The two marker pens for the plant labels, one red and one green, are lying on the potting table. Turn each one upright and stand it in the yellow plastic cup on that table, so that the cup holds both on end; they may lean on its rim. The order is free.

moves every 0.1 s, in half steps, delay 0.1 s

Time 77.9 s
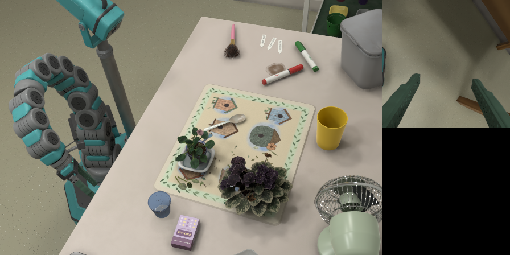C549 R385817460551583477520462409080e340751534

R509396492529554456500e495484519
R507396493531552456500e499484516
R507400495530546460500e500486514
R505408495525534467500e503484506
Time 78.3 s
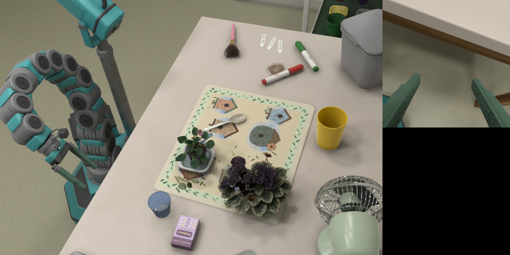C549 R387795459564571471473485405080e340747539

R503426495516522477500
R501452496510510486500
R501472496
hold
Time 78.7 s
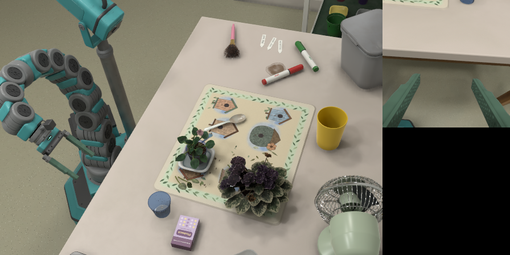C549 R387781458569565469459500409080e341744540

hold
R500500500
hold
R500496500
R500486498e502488502
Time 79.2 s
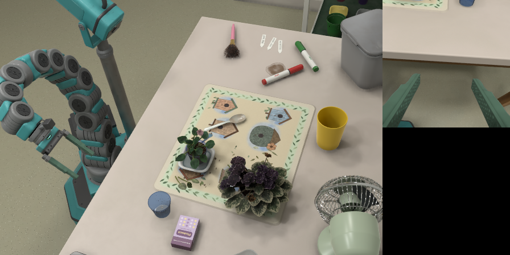C549 R387780458570564469459500409080e341744540

R500476498e502474502
R500464500e500462502
R500454500e500456502
R500446500e502454500
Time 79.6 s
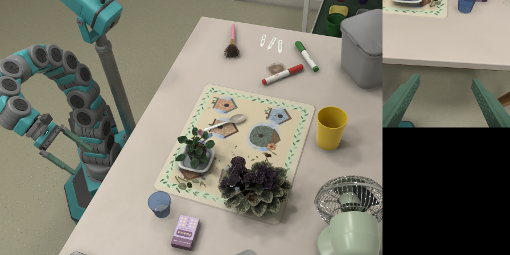C549 R387773458570564469459500409080e341738540

R500452498e500458500
R500456498e500458500
R500456500e500458502
R500458500e500460502
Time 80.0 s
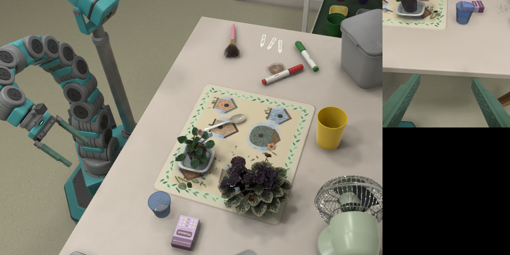C549 R387763458570564469459500409080e342728539

R500460498e500460502
R500460498e498460502
R500458500e498458502
R500456500e500458502
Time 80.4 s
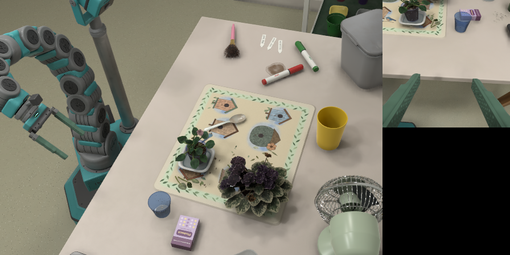C549 R387754458570564469459500409080e342719539

R498458498e500458502
R498460498e500458502
R500460498e500458502
R500466500e498460502
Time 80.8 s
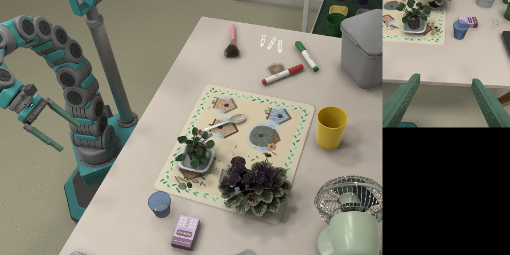C549 R387744458570564469459500409080e342710539

R500476500e498470502
Re498486502
R500498498
R500498498
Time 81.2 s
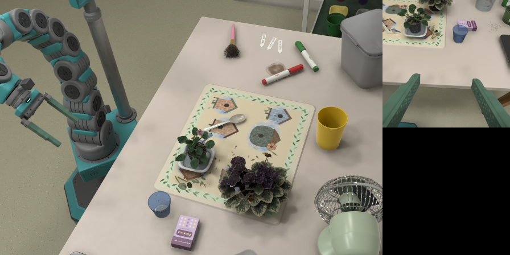C549 R387740458570564469459500409080e341703540

hold
hold
hold
hold
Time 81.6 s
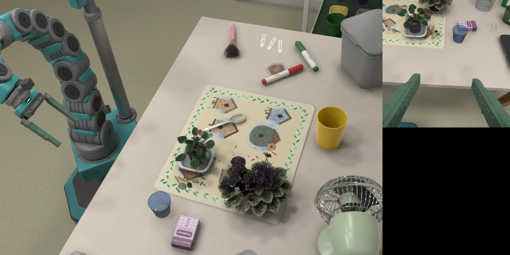C549 R387740458570564469459500409080e341703540

R502500498
R505498495
R509498492
R510498490502498500500e498500486
R514498487502496502500e497500480
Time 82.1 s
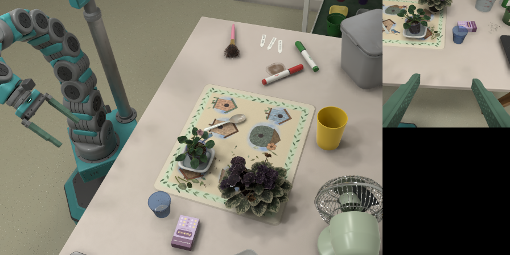C549 R389740457570564469459500409080e342703539

R518498487502496502500e500498478
R522498484500496500500e502496477
R528498483500494500500e504496473
R532496482502494502500e505496469
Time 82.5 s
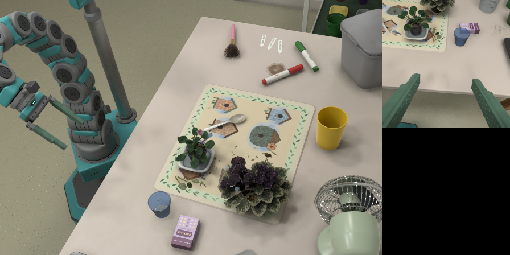C549 R393740455570565472462501407080e342702534

R535496480502494502500e508496466
R541498479502494500500e510496464
R548498482502492500500e512498463
R552496483502492502500e516498461
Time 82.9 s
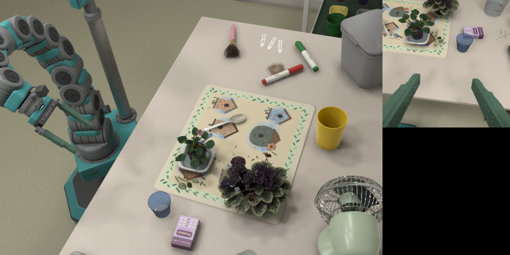C549 R401739451571567477467502406080e344701526

R558496484502492502500e522498460
R564498485500490502500e526498459
R569498488500490502500e530498460
R576498493500488502500e534498460
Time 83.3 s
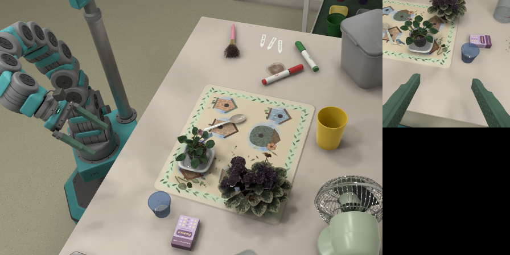C549 R414739447571569483474503404080e349701517

R581498498500488500500e538498461
R586498504500488500500e543498464
R591498509500488502500e547498466
R596498514500488502500e551500467
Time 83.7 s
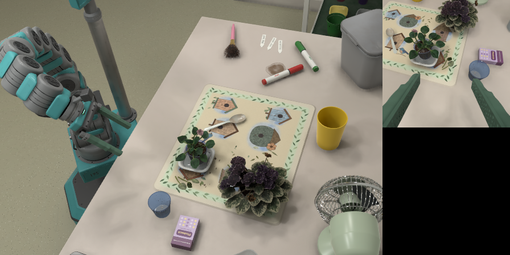C549 R432738447571570490482503402080e358700508

R599498522500486500500e554502473
R600500530500486500500e557502478
R601500535500486500500e560502482
R603498543498484500500e563504487
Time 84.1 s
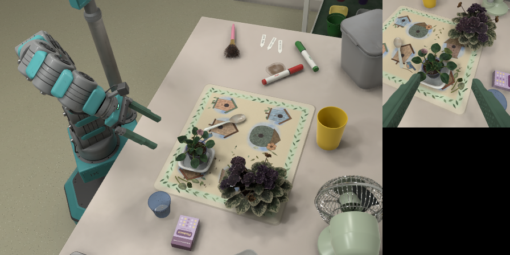C549 R454738452570572497493504400080e371700502

R602498552498484498500e564504493
R600498560500486498500e563504499
R597500567500486500500e563506503
R593500571498484500500e564506507
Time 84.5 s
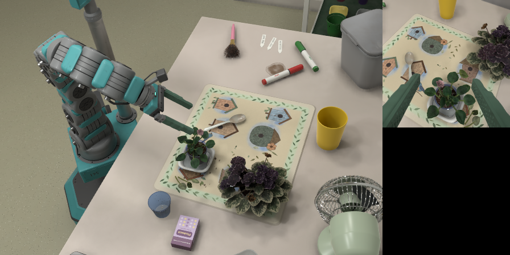C549 R477738463569572505504503400080e386701500

R590500576498484498500e563506512
R585498583499484496500e558508519
R578500588500486498500e556508521
R572502589500486498500
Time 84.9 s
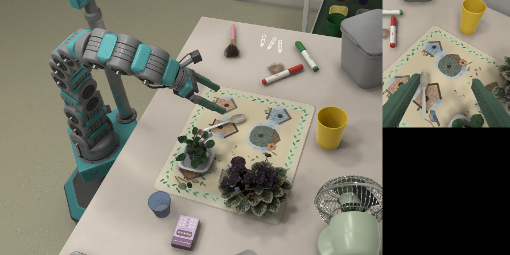C549 R498739480568573512516502401080e401702503

R566502590500486498500
R559500587500486498500
R553498586500486498500
R545498586500488498500
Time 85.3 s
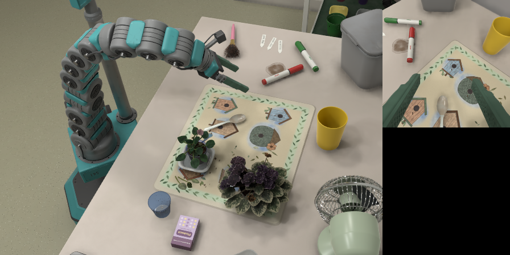C549 R513740500566573519527501404080e413704509

R538500581500490498500e533508525
R533502576500490498500e530508521
R530502568502490498500
R524502559500492498500
